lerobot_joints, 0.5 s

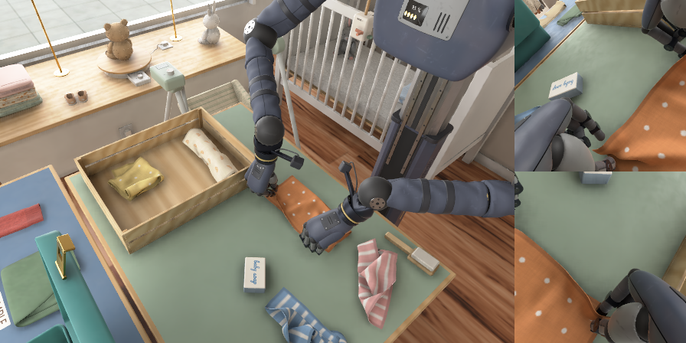R joints 33 34 -73 92 39 -70 57, 385 -134 823, -53 1 -85, 85 3 -53, 0, tips 12 41 125, 16 52 126, 7 45 63, -10 43 56, -22 42 51. L joints 10 25 -50 96 12 -51 31, 414 58 827, -10 -7 -99, -91 40 6, 13, tips 15 -27 124, 15 -67 125, 6 -44 74, -9 -40 66, -21 -39 60. Torso joints 878. Base. Camera 872 329 1604, -46 -51 -72, -76 65 3
{"right_j1.pos": 32.7, "right_j2.pos": 33.9, "right_j3.pos": -72.9, "right_j4.pos": 91.6, "right_j5.pos": 39.2, "right_j6.pos": -70.5, "right_j7.pos": 57.1, "right_grip.pos": 0, "right_thumb_x.pos": 12.4, "right_thumb_y.pos": 41.0, "right_thumb_z.pos": 125.2, "right_index_x.pos": 16.4, "right_index_y.pos": 52.2, "right_index_z.pos": 125.8, "right_middle_x.pos": 6.5, "right_middle_y.pos": 44.7, "right_middle_z.pos": 62.7, "right_ring_x.pos": -10.0, "right_ring_y.pos": 43.0, "right_ring_z.pos": 55.8, "right_little_x.pos": -21.8, "right_little_y.pos": 41.7, "right_little_z.pos": 50.8, "left_j1.pos": 9.8, "left_j2.pos": 25.0, "left_j3.pos": -50.5, "left_j4.pos": 96.3, "left_j5.pos": 12.2, "left_j6.pos": -51.3, "left_j7.pos": 31.2, "left_grip.pos": 13, "left_thumb_x.pos": 15.1, "left_thumb_y.pos": -27.5, "left_thumb_z.pos": 124.1, "left_index_x.pos": 15.4, "left_index_y.pos": -66.7, "left_index_z.pos": 124.9, "left_middle_x.pos": 6.4, "left_middle_y.pos": -43.5, "left_middle_z.pos": 74.3, "left_ring_x.pos": -9.5, "left_ring_y.pos": -40.5, "left_ring_z.pos": 65.9, "left_little_x.pos": -21.2, "left_little_y.pos": -39.1, "left_little_z.pos": 59.8, "t1.pos": 877.7, "forward.pos": 0.0, "left.pos": 0.0, "turn_left.pos": 0.0}

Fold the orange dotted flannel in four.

{"right_j1.pos": 32.7, "right_j2.pos": 33.9, "right_j3.pos": -72.9, "right_j4.pos": 91.5, "right_j5.pos": 39.2, "right_j6.pos": -70.4, "right_j7.pos": 57.0, "right_grip.pos": 0, "right_thumb_x.pos": 17.6, "right_thumb_y.pos": 61.9, "right_thumb_z.pos": 116.8, "right_index_x.pos": 20.7, "right_index_y.pos": 30.8, "right_index_z.pos": 116.4, "right_middle_x.pos": 6.5, "right_middle_y.pos": 44.8, "right_middle_z.pos": 62.6, "right_ring_x.pos": -10.2, "right_ring_y.pos": 43.3, "right_ring_z.pos": 55.7, "right_little_x.pos": -21.2, "right_little_y.pos": 41.3, "right_little_z.pos": 51.2, "left_j1.pos": 9.8, "left_j2.pos": 25.0, "left_j3.pos": -50.5, "left_j4.pos": 96.4, "left_j5.pos": 12.2, "left_j6.pos": -51.3, "left_j7.pos": 31.2, "left_grip.pos": 3, "left_thumb_x.pos": 15.1, "left_thumb_y.pos": -33.9, "left_thumb_z.pos": 124.2, "left_index_x.pos": 15.5, "left_index_y.pos": -60.9, "left_index_z.pos": 125.0, "left_middle_x.pos": 6.4, "left_middle_y.pos": -43.5, "left_middle_z.pos": 74.3, "left_ring_x.pos": -9.5, "left_ring_y.pos": -40.5, "left_ring_z.pos": 66.0, "left_little_x.pos": -21.1, "left_little_y.pos": -39.6, "left_little_z.pos": 59.1, "t1.pos": 877.8, "forward.pos": -0.1, "left.pos": 0.0, "turn_left.pos": 0.0}
